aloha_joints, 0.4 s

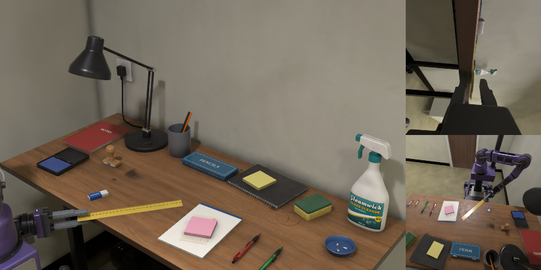R joints -63 76 -2 128 -83 84 113, 342 75 4, 81 -59 0, 0 0 100, 23. Torso joints 44. Camera -397 -1036 912, 67 59 -45, 65 -76 -2
[-1.107, 1.319, -0.043, 2.231, -1.442, 1.471, 1.969, 0.28, 0.044]

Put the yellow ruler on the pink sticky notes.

[-1.107, 1.318, -0.043, 2.231, -1.441, 1.472, 1.968, 0.04, 0.044]
